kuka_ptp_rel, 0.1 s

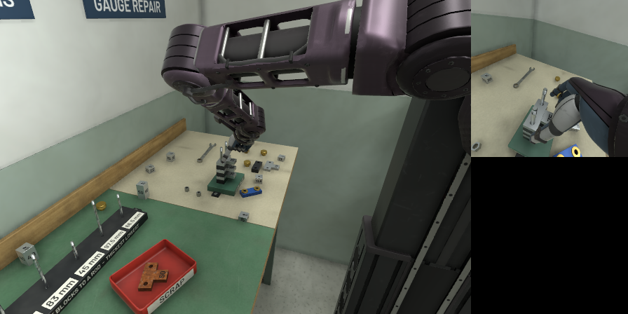R joints 142 97 77 98 -15 -39 -55, -278 -519 966, 0 -46 -89, -100 0 0, 52, tips 12 -5 104, 13 83 106, 5 37 62, -8 34 54, -18 33 48. Torso joints 817. Base. Camera 413 -270 1344, -84 -28 -47, -32 95 2

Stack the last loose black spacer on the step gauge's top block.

PTP_REL {A1 -0.77, A2 2.08, A3 -0.29, A4 -0.37, A5 -0.49, A6 -1.91, A7 0.88}
GRIP(52.6)
SET_little({little_x -0.3, little_y -0.2, little_z 1.4})
